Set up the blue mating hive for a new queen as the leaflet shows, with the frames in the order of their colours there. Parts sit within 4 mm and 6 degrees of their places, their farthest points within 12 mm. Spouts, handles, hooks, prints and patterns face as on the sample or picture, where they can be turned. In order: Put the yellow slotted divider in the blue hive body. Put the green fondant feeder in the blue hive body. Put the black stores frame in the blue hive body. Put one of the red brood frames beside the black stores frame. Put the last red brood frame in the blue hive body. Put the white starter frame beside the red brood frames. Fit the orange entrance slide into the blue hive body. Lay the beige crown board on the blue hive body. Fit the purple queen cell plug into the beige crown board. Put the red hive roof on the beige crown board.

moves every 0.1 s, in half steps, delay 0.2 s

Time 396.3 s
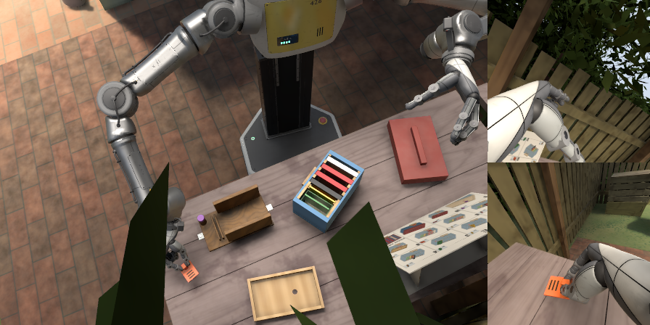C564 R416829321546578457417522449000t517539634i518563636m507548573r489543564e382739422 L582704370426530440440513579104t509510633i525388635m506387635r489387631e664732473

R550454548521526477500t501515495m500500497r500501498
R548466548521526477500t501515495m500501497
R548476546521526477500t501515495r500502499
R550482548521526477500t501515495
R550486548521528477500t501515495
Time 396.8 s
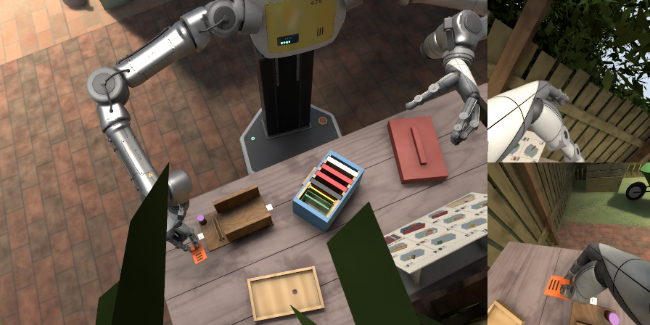C564 R428813332551575459414544474000t517539634i517563636m507548569r489545561e379730425 L583704370426530440440513579104t509510633i525388635m506387635r489387631e664732473

R550490548521528477500t501515495
R550494548523526477500t502515495e508504490
R548498548523526477500t502515495e508504490
R550500548521526477500t502515495
R550502548521528477500t502515495
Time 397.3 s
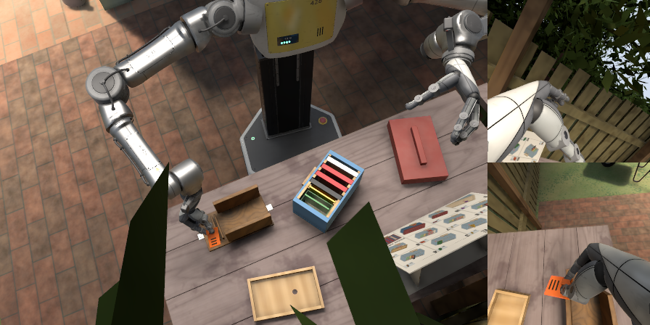C564 R440810343556572459422563503001t517539634i517563636m507549568r489547560e379729424 L583704370426530439440513579104t509510633i525388635m506387635r489387631e664732473

R550500548521528477500t502515495
R548500548521528477500t502515495
R548500550521526477500t502515495
R548500548521526477500t502514495
R548498548521526477500t502514495
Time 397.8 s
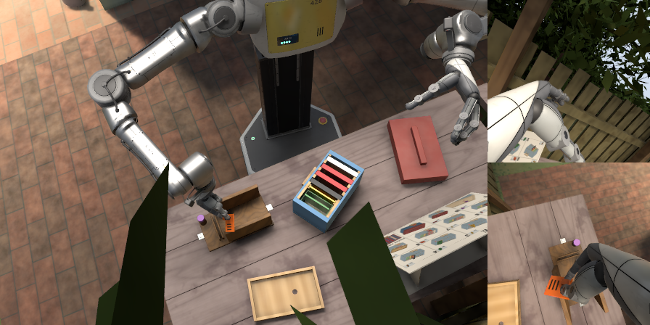C564 R453810355560568457440573533001t517539634i517563636m507549568r489547560e380731423 L583704370426530440440513579104t509510633i525388635m506387635r489387631e664732473

R548500548519526477500t502515495
R548500548519526477500t502515495
R548500548521526477500t502515495
R548498548521526477500t502514495
R546498546519526477500t502514495
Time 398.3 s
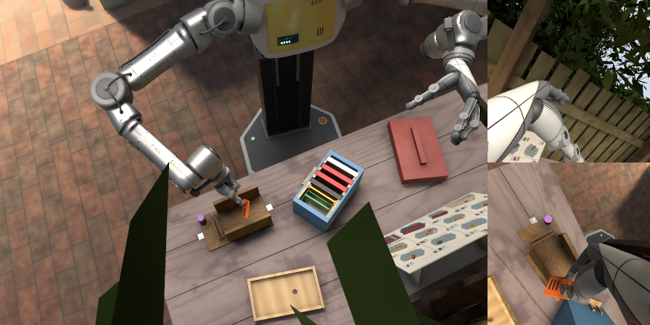C564 R465811366562564454466574558001t517539634i517563636m507549568r489547560e380735424 L583704370426530440440513579104t509510633i525388635m506387635r489387631e664732473

R548500548519526475500t502514495
R548500548519526477500t502514496
R548500550521526477500
R548498548521526477500e500520504
R548498548519528477500t502515495
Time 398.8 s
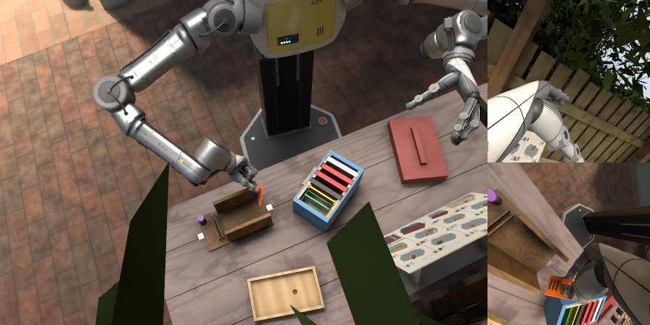C564 R478811378563559450497566575001t517539634i517563636m507549568r489547560e379740426 L583704370426530440440513579104t509510633i525388635m506387635r489387631e664732473

R548498548519526477500
R548500548519526477500
R548500548521526477500t502514495
R548502548521526477500t502514495
R548502548519526475500
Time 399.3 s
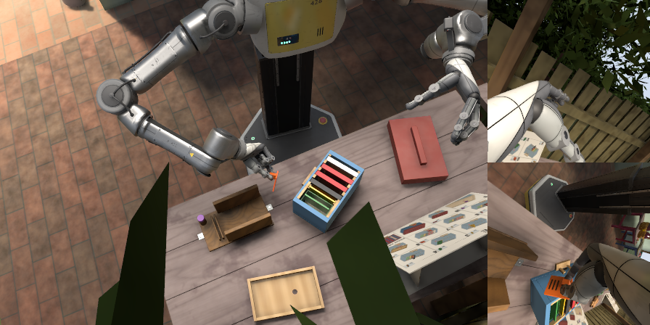C564 R490810389561556445528550582001t517539634i517563636m507549568r489547560e379746427 L583704370426530440440513579104t509510633i525388635m506387635r489387631e664732473

R548502548519526477500
R548504550519526477500
R548506550519526477500
R548510550519526477500
R548518546519526479500
